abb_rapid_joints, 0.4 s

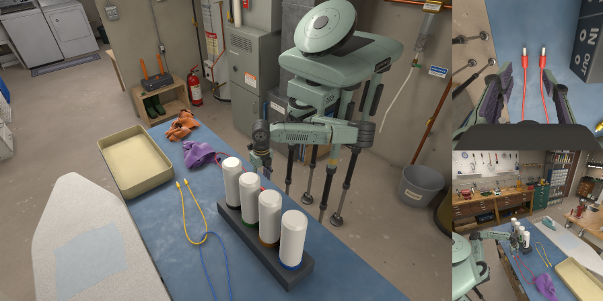R joints -82 110 72 123 -116 -93 -129, 581 98 83, 0 0 -100, 99 -11 0, 49. Torso joints 604. Base. Camera 1136 698 922, -42 -65 -64, -79 61 -9
MoveAbsJ [-82.4,109.8,72.3,123.4,-115.9,-92.9,-128.7], vmax, fine, tool0;
g_MoveTo 49.4;
Set_torso [604.3];
Set_base [0.0,0.0,0.0];

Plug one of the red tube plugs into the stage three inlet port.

MoveAbsJ [-82.1,108.3,75.0,125.8,-113.3,-90.9,-130.5], vmax, fine, tool0;
g_MoveTo 28.4;
Set_base [-0.2,0.2,0.0];
